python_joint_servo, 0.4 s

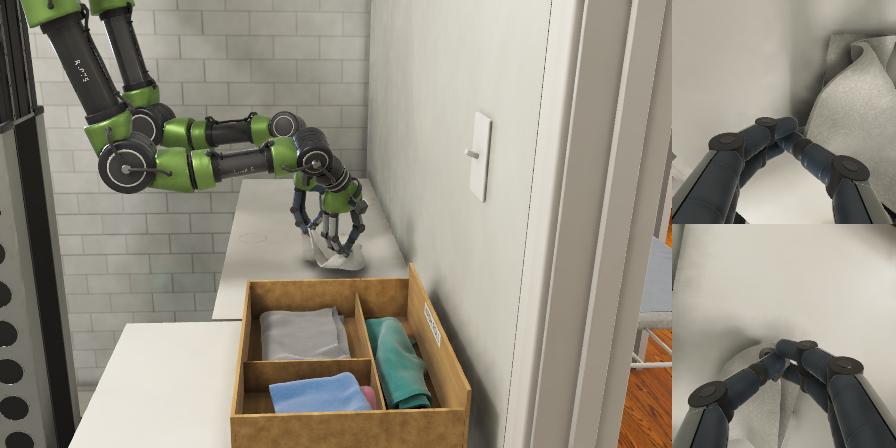R joints -6 12 86 20 -60 150, 608 -125 81, 4 3 -100, -84 -53 -5, 0, tips 0 -7 143, 12 2 146, -12 2 146. L joints -15 7 91 16 -61 166, 542 49 71, -6 -11 -99, 88 -48 0, 0, tips 0 2 144, 12 3 144, -12 -4 147. Torso joints 727. Base. Camera 494 -1484 602, 7 94 -32, 100 -7 1
right.servo_j([-0.112, 0.213, 1.499, 0.353, -1.047, 2.619])
right.gripper.move(0.000)
right.move_thumb(0.000, -0.007, 0.143)
right.move_index(0.012, 0.002, 0.146)
right.move_middle(-0.012, 0.002, 0.146)
left.servo_j([-0.267, 0.121, 1.594, 0.286, -1.062, 2.899])
left.gripper.move(0.000)
left.move_thumb(0.000, 0.002, 0.144)
left.move_index(0.012, 0.003, 0.144)
left.move_middle(-0.012, -0.004, 0.147)
torso.move(0.727)
base.move(0.000, 0.000, 0.000)

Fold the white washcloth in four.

right.servo_j([-0.090, 0.235, 1.611, 0.410, -1.184, 2.625])
right.move_thumb(0.000, 0.020, 0.126)
right.move_index(0.012, -0.021, 0.132)
right.move_middle(-0.012, -0.020, 0.133)
left.servo_j([-0.246, 0.199, 1.670, 0.274, -1.270, 2.800])
left.move_thumb(0.000, -0.026, 0.124)
left.move_index(0.012, 0.023, 0.132)
left.move_middle(-0.012, 0.023, 0.131)
